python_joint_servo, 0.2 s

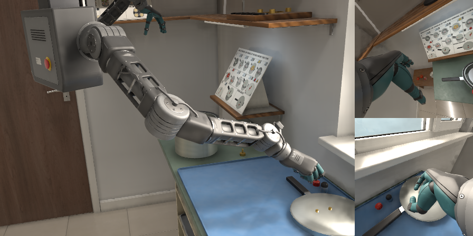R joints -4 56 -7 74 14 -38 112, 508 -677 114, 55 9 -83, 14 -99 -2, 11, tips 18 28 107, 18 66 108, 6 44 74, -10 40 66. L joints 72 46 -39 103 57 -102 37, 579 265 562, 0 0 -100, -100 0 0, 96, tips 15 12 123, 21 -106 124, 4 -106 125, -13 -107 122. Torso joints 564. Base. Camera -479 -1256 687, 58 76 -31, 78 -62 -6
right.servo_j([-0.077, 0.970, -0.121, 1.295, 0.253, -0.663, 1.951])
right.gripper.move(0.011)
right.move_thumb(0.018, 0.028, 0.107)
right.move_index(0.018, 0.066, 0.108)
right.move_middle(0.006, 0.044, 0.074)
right.move_ring(-0.010, 0.040, 0.066)
left.servo_j([1.256, 0.803, -0.677, 1.806, 0.992, -1.779, 0.649])
left.gripper.move(0.096)
left.move_thumb(0.015, 0.012, 0.123)
left.move_index(0.021, -0.106, 0.124)
left.move_middle(0.004, -0.106, 0.125)
left.move_ring(-0.013, -0.107, 0.122)
torso.move(0.564)
base.move(0.000, 0.000, 0.000)

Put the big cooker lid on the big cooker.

right.servo_j([-0.081, 0.971, -0.120, 1.298, 0.255, -0.663, 1.952])
right.gripper.move(0.012)
right.move_index(0.018, 0.065, 0.107)
left.servo_j([1.256, 0.804, -0.677, 1.807, 0.993, -1.781, 0.649])
base.move(0.038, -0.020, -0.074)
